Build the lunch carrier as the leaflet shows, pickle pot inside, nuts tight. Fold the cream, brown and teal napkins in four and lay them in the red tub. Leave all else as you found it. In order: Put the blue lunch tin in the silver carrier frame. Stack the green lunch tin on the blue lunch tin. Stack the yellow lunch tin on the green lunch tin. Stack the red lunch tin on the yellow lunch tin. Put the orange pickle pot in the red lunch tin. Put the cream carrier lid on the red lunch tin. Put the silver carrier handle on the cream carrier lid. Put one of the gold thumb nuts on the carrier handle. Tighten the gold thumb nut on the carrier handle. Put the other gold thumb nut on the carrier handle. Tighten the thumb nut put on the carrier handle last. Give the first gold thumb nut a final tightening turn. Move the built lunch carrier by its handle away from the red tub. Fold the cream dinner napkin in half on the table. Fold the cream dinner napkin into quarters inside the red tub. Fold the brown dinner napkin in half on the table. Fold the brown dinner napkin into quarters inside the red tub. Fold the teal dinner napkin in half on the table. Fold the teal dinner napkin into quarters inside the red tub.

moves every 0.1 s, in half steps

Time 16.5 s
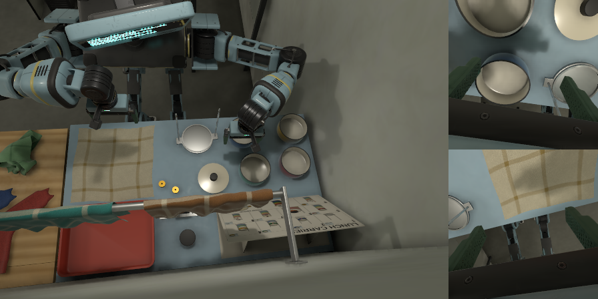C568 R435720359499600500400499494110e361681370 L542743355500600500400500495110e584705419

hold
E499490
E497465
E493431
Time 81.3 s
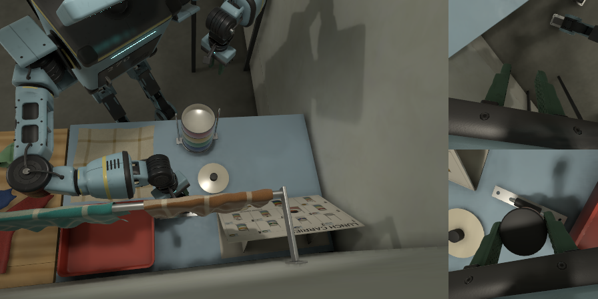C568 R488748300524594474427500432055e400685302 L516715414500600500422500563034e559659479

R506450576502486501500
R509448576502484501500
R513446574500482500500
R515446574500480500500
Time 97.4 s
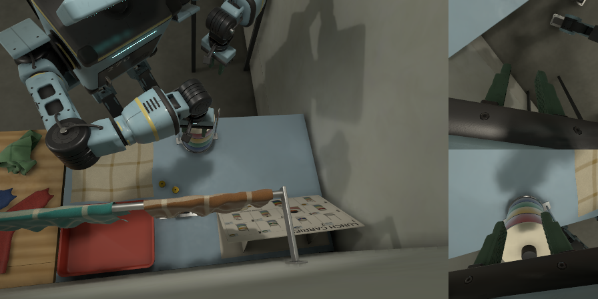C568 R499716347499600495400499503049e431661316 L516715414501600500422500563034e559659479

R495502452497532500500
R495504452496532502500
R493512454498532503500
R494518457498532503500
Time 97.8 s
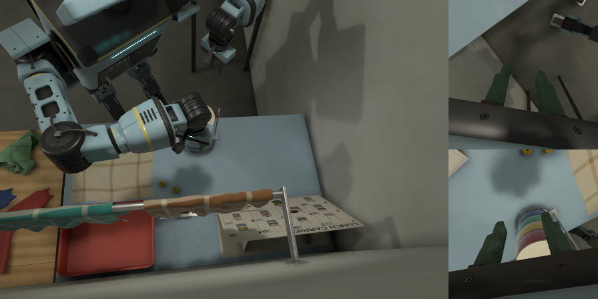C568 R497717337496600494404498528049e428662314 L516715414501600500422500563034e559658479

R495528458496534502500
R494532459496532502500
R493536461498532503500
R494536462498532503500
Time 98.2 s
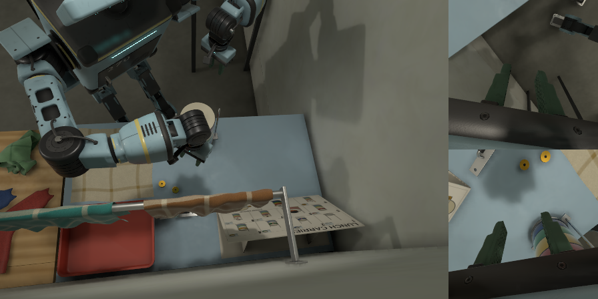C568 R496725328492599493414497551049e426665312 L516715414501600500422500563034e559658479

R496538461498532503500
R493536461498532503500
R493536461495532503500
R493536461495532503500
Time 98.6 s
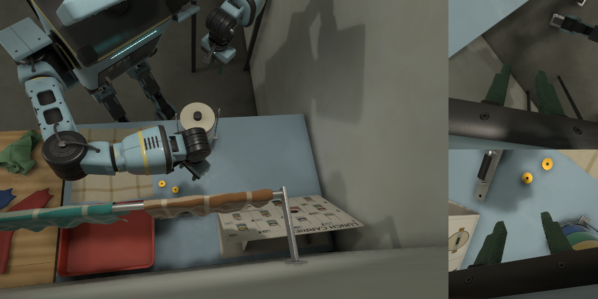C568 R495733319488599492429497570049e426669311 L516715414501600500422500563034e559658479

R494538462498532503500e501514498
R494538462498532503500e503512500
R496536463496532502500
R496538463496532502500
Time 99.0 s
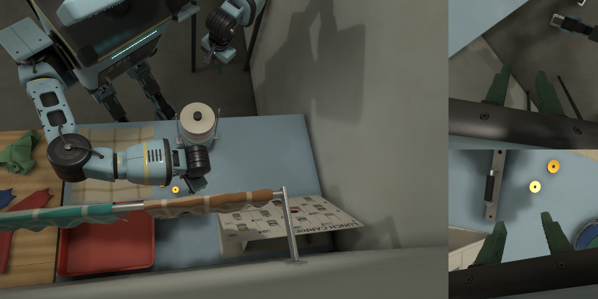C568 R493741311484599493448498586049e426673311 L516715414501600500422500563034e559659479

R493540464498532503500
R495540465498532503500
R495540465497532500500
R495540465497532500497
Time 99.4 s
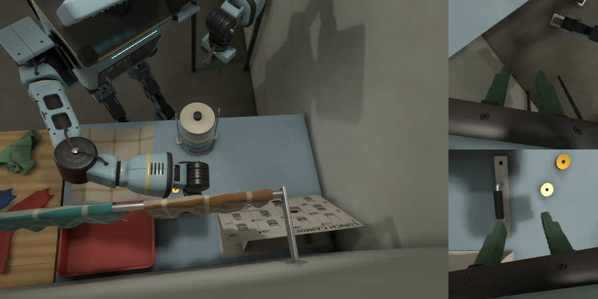C568 R492750303481598496471499596049e427678311 L516715414501600500422500563034e559659479

R495542465498530503500
R496540466499526502500
R496538466499520502500
R498532468497512500500
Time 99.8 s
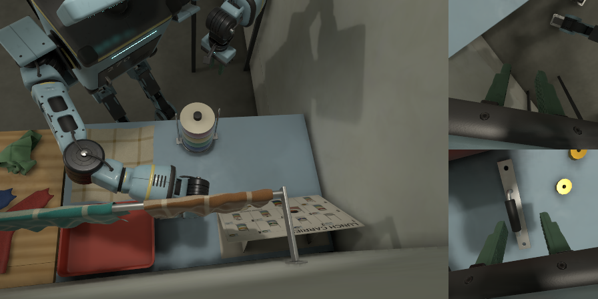C568 R491758296479598498489499599046e429684312 L516715414501600500422500563034e559659479

R497524475
R499516482500502500500
R500510490
hold
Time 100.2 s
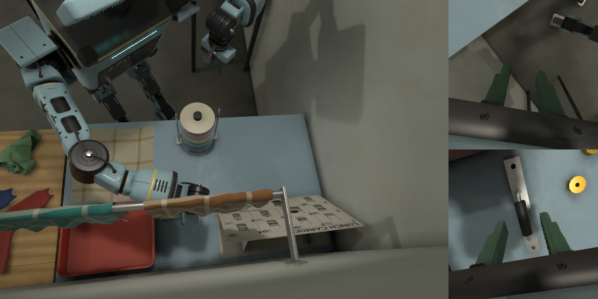C568 R491761292479598499490499600046e431687313 L516715414501600500422500563034e559659479

hold
hold
R498504499
R497508500498500499495
R494516501
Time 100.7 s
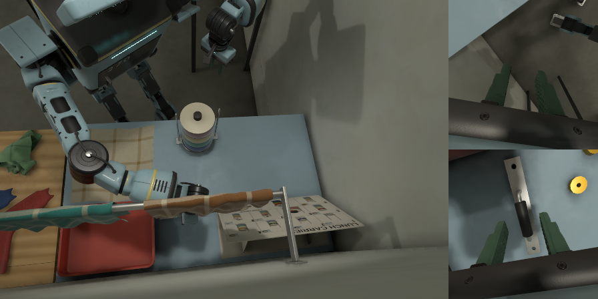C568 R491762292479598498490500600041e430687313 L516715414501600500422500563034e559659479

R494520501500500500497
R494522501
R496522502
R496518499
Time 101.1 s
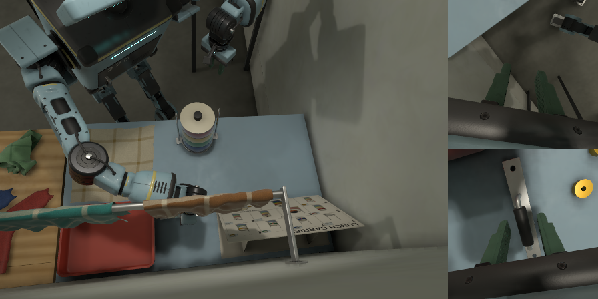C568 R489767292479598498490500600038e430689313 L516715414501600500422500563034e559659479

R497512498
hold
R499502502
R500500503500500500462
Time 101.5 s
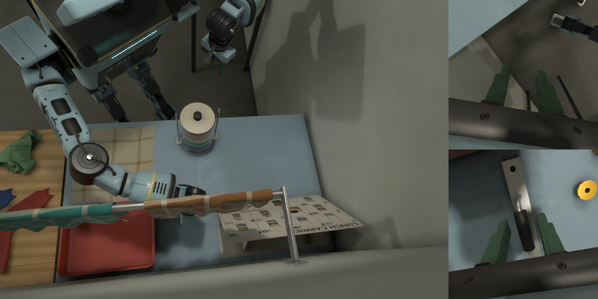C568 R489768292479598498490500600038e429690313 L516715414501600500422500563034e559659479

R500500500
hold
hold
hold
hold
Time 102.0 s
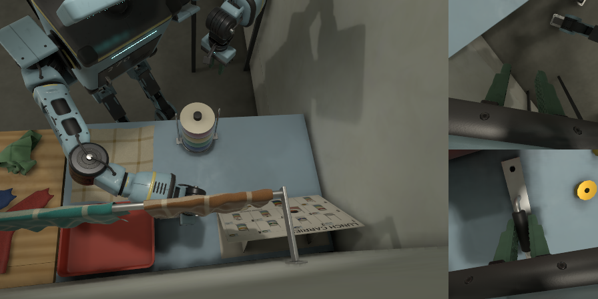C568 R489768292479598498490500600015e429690313 L516715414501600500422500563034e559659479

R500492500
R500482500
R501470506
R500460513
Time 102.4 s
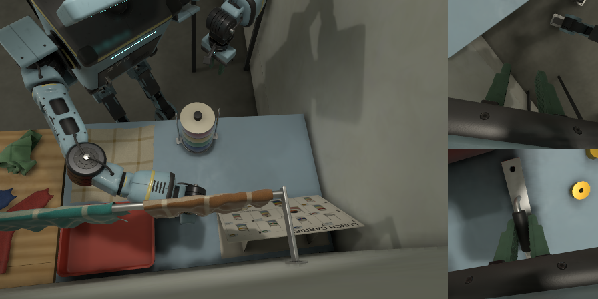C568 R489764293480598498490500599015e429688312 L516715414501600500422500563034e559659479

R500450523
R500446536
R502442545
R501438550
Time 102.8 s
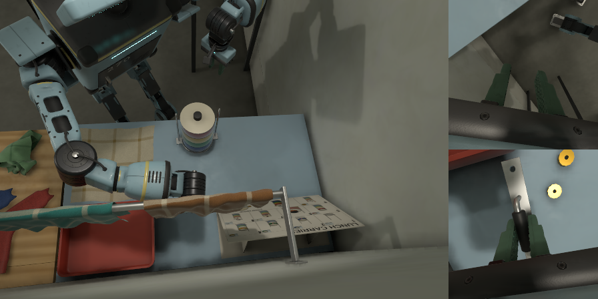C568 R489752301480598498490500600015e426681310 L516715414501600500422500563034e559659479

R504432552
R508430555e502454504
R509428556
R510424554
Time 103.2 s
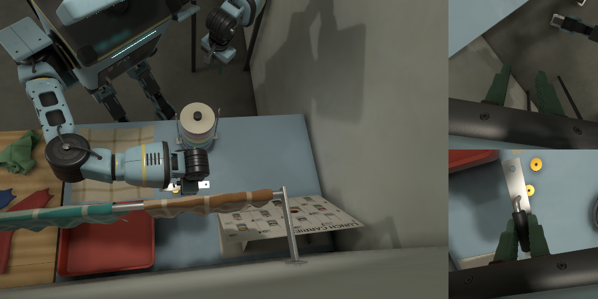C568 R491737313480598498490500600015e425672310 L516715414501600500422500563034e559658479

R510424554502498501500
R510424554
R510426554
R511426557
